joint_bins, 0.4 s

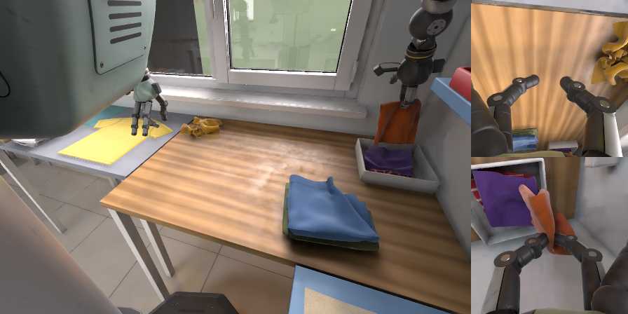R joints 89 77 -107 68 -59 -6 100, 510 -715 208, 22 -24 -95, 92 -27 29, 1, tips 0 -9 144, 23 103 128, 0 10 145, -23 103 129. L joints 92 25 -115 97 -58 -2 -36, 522 83 160, 4 -12 -99, 95 -29 8, 28, tips 0 24 145, 23 -103 129, 0 -22 146, -23 -103 129. Torso joints 836. Base. Camera -160 -244 482, 81 8 -58, 6 -100 -5

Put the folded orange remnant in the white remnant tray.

119 128 128 132 139 125 141 0 128 128 128 128 128 128 128 128 128 128 128 128 128 128 128 128 128 128 128 56 128 128 128 128 128 128 128 128 128 128 128 128 128 128 128 128
